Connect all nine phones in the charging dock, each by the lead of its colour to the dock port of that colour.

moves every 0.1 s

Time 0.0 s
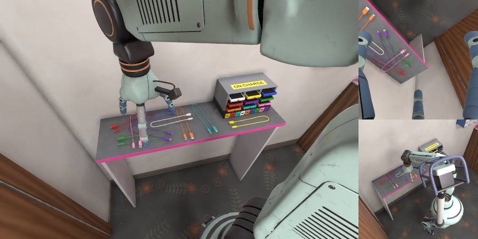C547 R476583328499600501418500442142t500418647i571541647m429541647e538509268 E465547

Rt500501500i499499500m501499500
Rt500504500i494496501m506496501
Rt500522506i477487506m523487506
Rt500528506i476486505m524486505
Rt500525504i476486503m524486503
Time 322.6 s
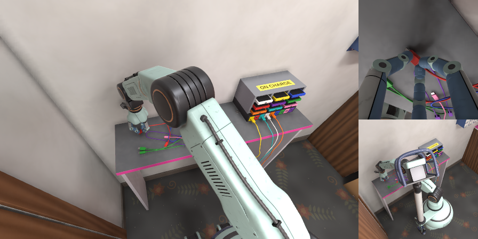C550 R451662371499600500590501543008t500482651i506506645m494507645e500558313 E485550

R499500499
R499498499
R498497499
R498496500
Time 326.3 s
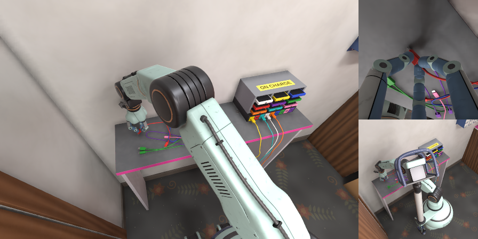C550 R450660371500600500590500543003t500488648i506505645m494505645e500557312 E485550

R500489500i494489494
R500492500t500517491m508489493
Rt500513493i490488491m507492494
Rt500515491i491490493
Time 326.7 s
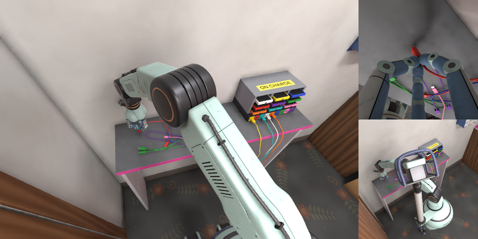C550 R450657371500600500590500543000t500494645i510504646m493503645e500556312 E485550

hold
R499500498i491490493
R494501493i492490494
R489502487i493490494
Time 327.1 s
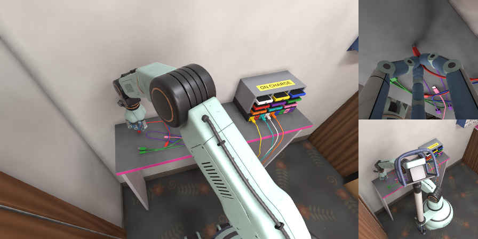C550 R449657369500600500590500543000t500495645i510504646m493504645e500555311 E485550

R490505488
R494509491
R500513496
R505514501i492489494
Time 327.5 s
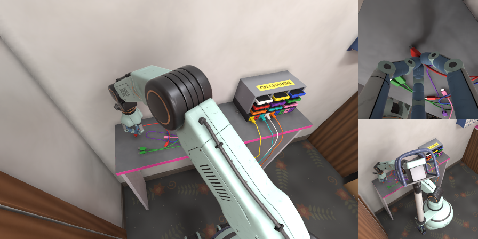C550 R446659366500600500590500543001t500496644i512505647m493504645e498555310 E485550

R506513504i492489494
R506511504i492490494
R504507502i492492494
hold
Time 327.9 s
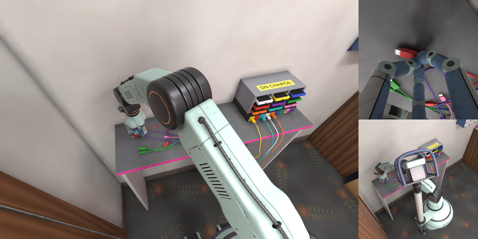C550 R449664367500600500590500543000t500497644i512499646m493505645e498557311 E485550

hold
Ri494495496
hold
hold
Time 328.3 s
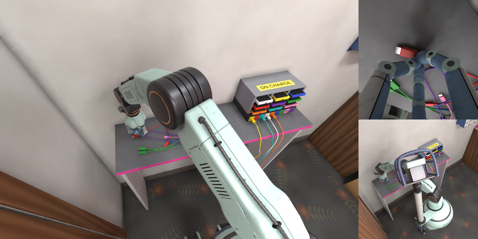C550 R449664367500600500590500543000t500497644i512499645m493505645e498557312 E485550

hold
R500500501
hold
hold
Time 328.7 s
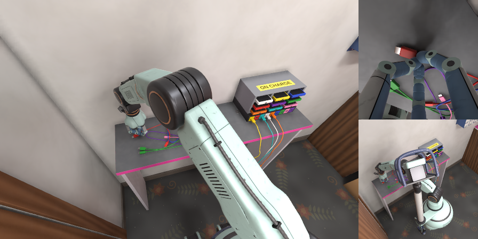C550 R449664367500600500590500543000t500497644i512499645m493505645e498557312 E485550

Rt500508495i495498498m503494498
Rt500490500i503510501m492503502
hold
Rt500488500
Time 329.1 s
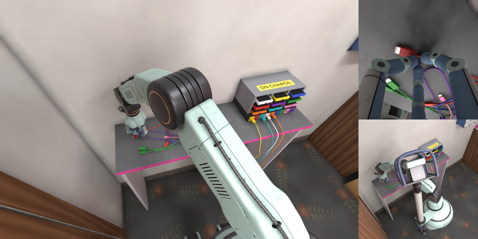C550 R449664367500600500590500543011t500489644i514507646m487507646e498557312 E485550

Rt500486502
Rt500486501
Rt500486501
Rt500484501
